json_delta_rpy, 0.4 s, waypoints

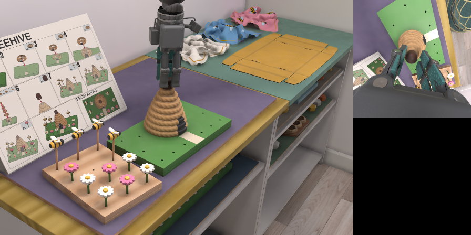R 714 -230 945, 0 -1 -100, -53 85 -1, 35. Camera 350 752 1414, 28 -83 -49, -94 -35 5

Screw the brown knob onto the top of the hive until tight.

{"arm": {"position": {"x": 0.1, "y": -0.5, "z": -0.6}, "rotation": {"roll": 0.3, "pitch": 0.3, "yaw": 49.1}}}
